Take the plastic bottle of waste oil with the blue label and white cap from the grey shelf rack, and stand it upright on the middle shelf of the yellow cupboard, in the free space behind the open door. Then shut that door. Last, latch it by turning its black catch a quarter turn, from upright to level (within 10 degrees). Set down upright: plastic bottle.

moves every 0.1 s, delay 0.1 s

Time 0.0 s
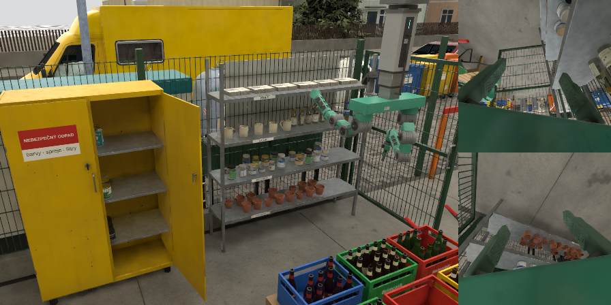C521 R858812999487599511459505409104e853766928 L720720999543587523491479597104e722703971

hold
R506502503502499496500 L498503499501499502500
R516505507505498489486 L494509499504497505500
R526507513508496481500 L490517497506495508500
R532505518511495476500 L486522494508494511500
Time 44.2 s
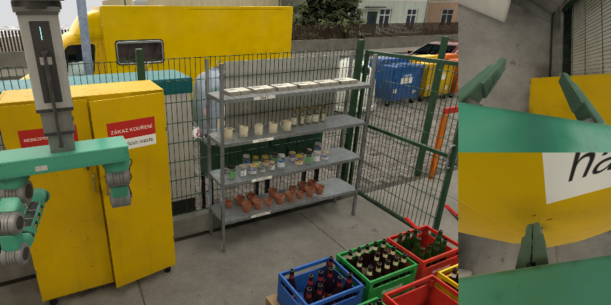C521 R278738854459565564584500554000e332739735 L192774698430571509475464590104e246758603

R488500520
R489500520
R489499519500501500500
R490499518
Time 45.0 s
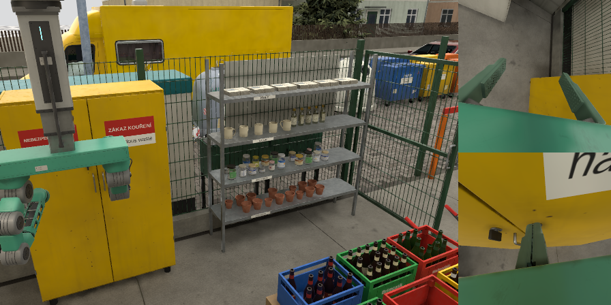C521 R270738868461565566586500551000e327730743 L192774698430571509475464590104e246758603

R493500514
R495499509
hold
hold
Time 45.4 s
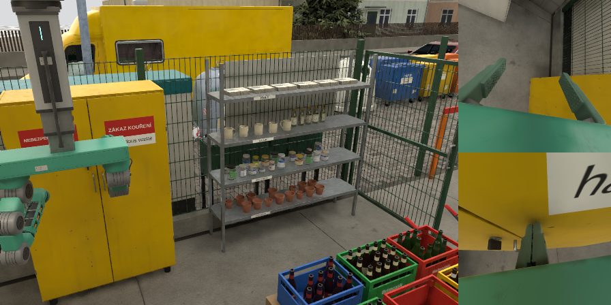C521 R267738873461565566586500551000e325724747 L192774698430571509475464590104e246758603

R501500500
hold
hold
R503502493 Le500493498
R507505484500501500536
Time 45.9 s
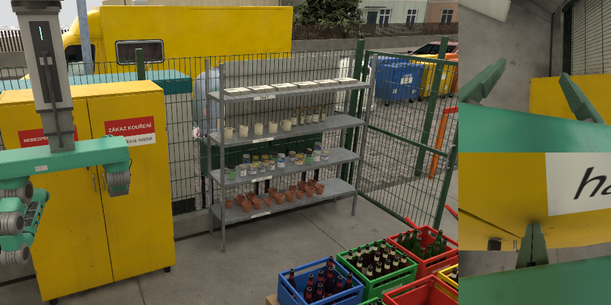C521 R267738873461565566586500551000e325724747 L192774698430571509475464590104e246758603

R510513475501502500500
R510522472501503501500
R507530476502505501500
R503532483502507501500
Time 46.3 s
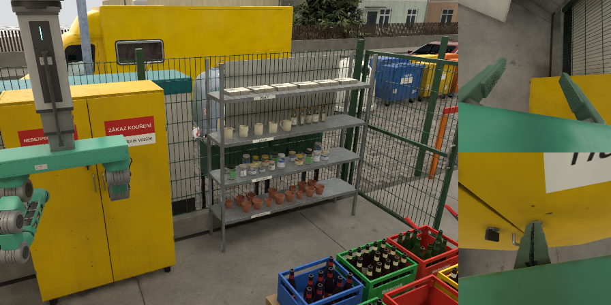C521 R271742865463564567587500549007e328733740 L192774698430571509475464590104e246757603

R500530490502506501500
R499521494501505501500
R501512498
hold
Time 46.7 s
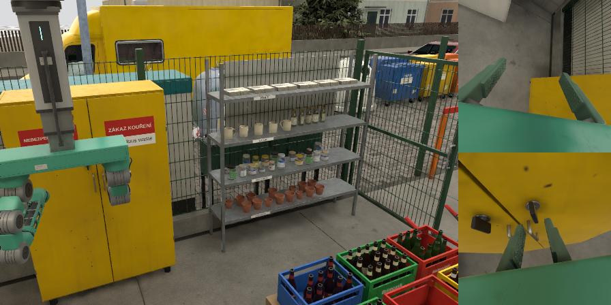C521 R271753860467562572591500542036e329742732 L192774698430571509475464590104e246757603

hold
hold
R496503507501500500494
R493506513
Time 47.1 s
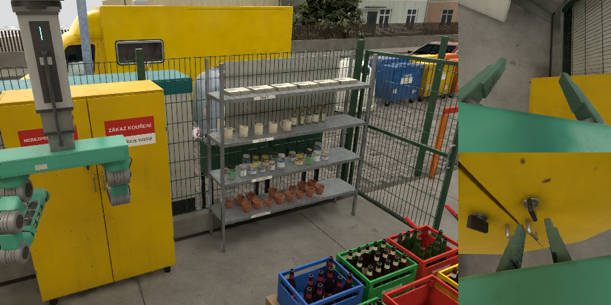C521 R272754860468562572591500541036e329742732 L192774698430571509475464590104e246757603

R491509518500499500500
R492508519
R493508517
R494506513
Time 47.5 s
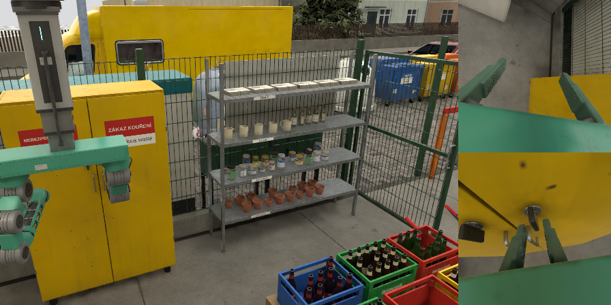C521 R268758867467562572591500542030e327739736 L192774698430571509475464590104e246756603

R497503507
hold
hold
R500500500500500500470
hold
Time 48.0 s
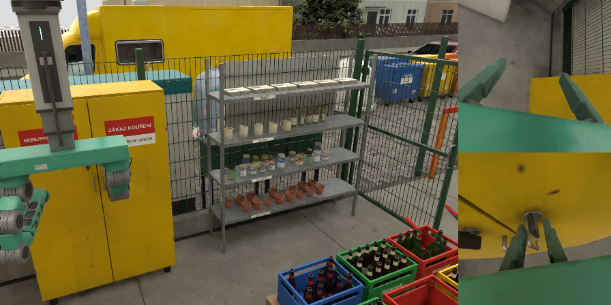C521 R267759869467561572591500541030e326736739 L192774698430571509475464590104e246757603

hold
hold
hold
hold
hold
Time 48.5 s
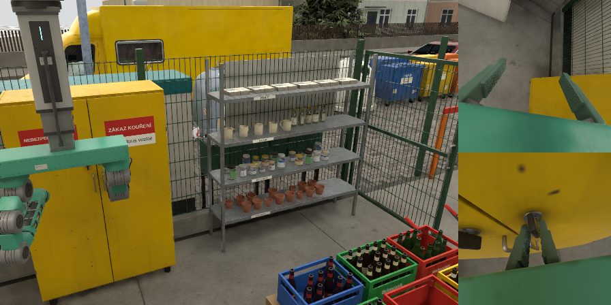C521 R267759869467562572591500541010e326736739 L192774698430571509475464590104e246757603

hold
hold
hold
hold
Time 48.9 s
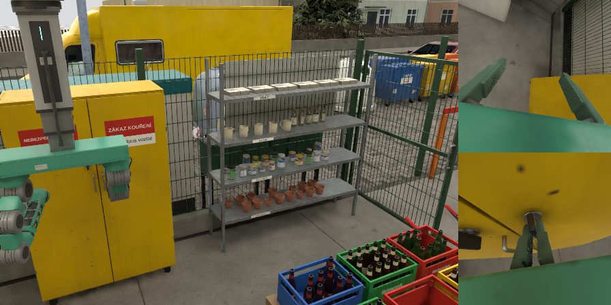C521 R267759869467561572591500541010e326736739 L192774698430571509475464590104e246757603

hold
R499500500498500505500
R498500499496500509500
R497500499494500515500
R497500499493500518500
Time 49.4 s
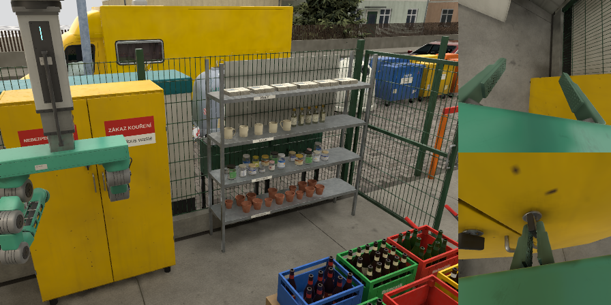C521 R267759869461561569591511541010e327736740 L192774699430571509475464590104e246757603

R497500499492500520500
R497499499492500520500
R497499499492500520500
R497499499491500520500
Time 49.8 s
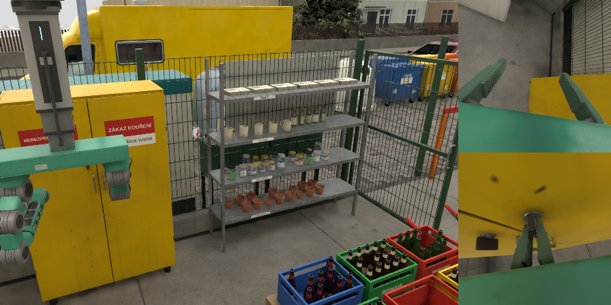C521 R266758869446557562584538538010e331736741 L192774698430571509475464590104e246757603

R497499499491500521500
R497498499491500520500
R497498499491500520500
R497498499491500520500
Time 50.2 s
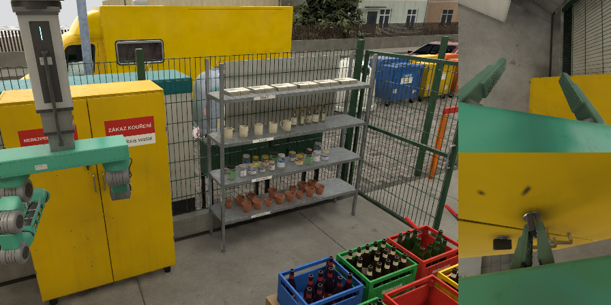C521 R265758868433549556572561533010e333736742 L192774698430571509475464590104e246757603

R497498499491500520500
R497498499491500520500
R497497499491500520500
R497497499491501521500
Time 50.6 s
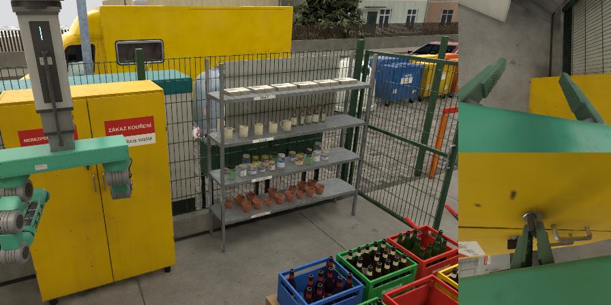C521 R264757868421534551550583523010e336737744 L192774698430571509475464590104e246757603

R497497499491501520500
R498497499491501520500
R498497499491501520500
R498497499491501520500
